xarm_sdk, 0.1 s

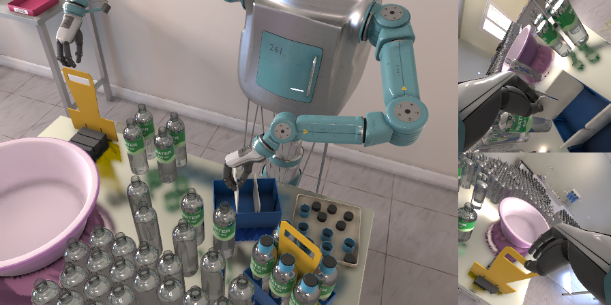R 447 -573 319, 7 2 -100, 98 17 7, 15, tips 15 32 124, 21 61 125, 4 62 126. L 488 45 161, 19 8 -98, -54 84 -4, 0, tips 15 -41 125, 21 -54 125, 5 -53 126. Base. Camera 1123 385 1003, -61 -36 -71, -52 85 2
right.set_servo_cartesian([447.2, -573.3, 319.5, 175.8, -0.3, 99.9])
right.set_gripper_position(130)
right.move_thumb(14.8, 31.8, 124.1)
right.move_index(21.1, 61.4, 124.9)
right.move_middle(4.2, 61.5, 125.6)
left.set_servo_cartesian([488.0, 45.1, 160.7, -177.9, 11.4, -147.2])
left.set_gripper_position(0)
left.move_thumb(15.2, -41.1, 124.6)
left.move_index(21.0, -54.1, 125.1)
left.move_middle(4.9, -53.3, 125.9)
base.move(0.0, 0.0, 0.0)

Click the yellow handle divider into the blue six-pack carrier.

right.set_servo_cartesian([450.2, -573.8, 304.3, 175.8, -0.2, 99.9])
right.set_gripper_position(128)
right.move_thumb(14.8, 31.6, 124.1)
right.move_index(21.1, 60.9, 124.9)
right.move_middle(4.2, 61.6, 125.6)
left.set_servo_cartesian([488.1, 45.2, 160.8, -177.9, 11.3, -147.1])
left.move_thumb(16.9, -59.6, 116.9)
left.move_index(20.3, -45.4, 121.8)
left.move_middle(4.7, -44.6, 121.5)
base.move(0.0, 0.1, 0.0)
